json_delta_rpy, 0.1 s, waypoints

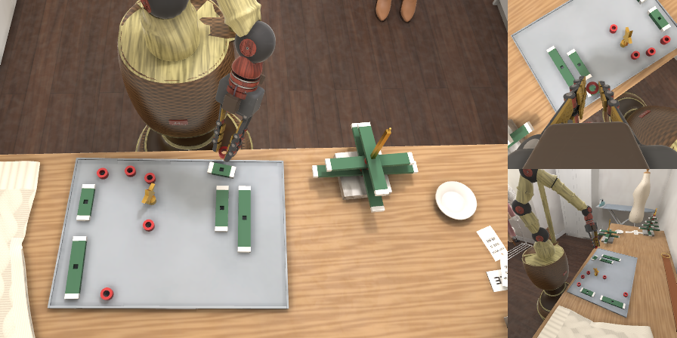R 454 156 150, 39 -24 -89, -53 -85 0, 27. Base. Camera 954 174 1080, -43 5 -90, 3 100 4

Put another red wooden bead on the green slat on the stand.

{"arm": {"position": {"x": 2.8, "y": 94.6, "z": 44.5}, "rotation": {"roll": 0.4, "pitch": 0.3, "yaw": 11.5}, "grip": 0.00}, "base": {"forward": 0.1, "left": -0.1, "turn_left": 0.0}}
